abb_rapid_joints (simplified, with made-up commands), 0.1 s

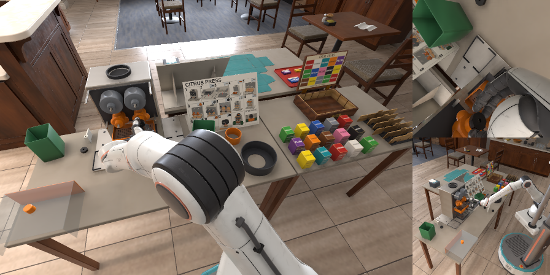R joints -70 40 92 106 -42 107, 500 663 229, 82 58 1, 15 -20 -97, 32, tips 20 39 176, 34 92 178, 9 92 178, -14 61 80, -31 59 72. Torso joints 501. Base. Camera 15 186 827, 63 23 -74, 34 -94 0
MoveAbsJ [-70.4,39.9,91.5,105.9,-41.8,107.1], v10, fine, tool0;
g_MoveTo 32.0;
Set_thumb [20.2,39.0,176.2];
Set_index [34.4,92.3,178.2];
Set_middle [8.6,92.3,177.8];
Set_ring [-14.0,60.8,79.7];
Set_little [-31.0,59.1,72.0];
Set_torso [501.5];
Set_base [0.0,0.0,0.0];

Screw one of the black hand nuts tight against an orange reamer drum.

MoveAbsJ [-74.0,47.1,84.4,112.9,-62.4,94.7], v300, fine, tool0;
g_MoveTo 40.6;
Set_thumb [20.8,35.1,176.2];
Set_index [33.5,96.5,178.2];
Set_middle [8.7,97.6,177.8];
Set_ring [-14.0,58.7,87.9];
Set_little [-30.5,56.9,79.4];
Set_base [0.1,-0.1,0.0];
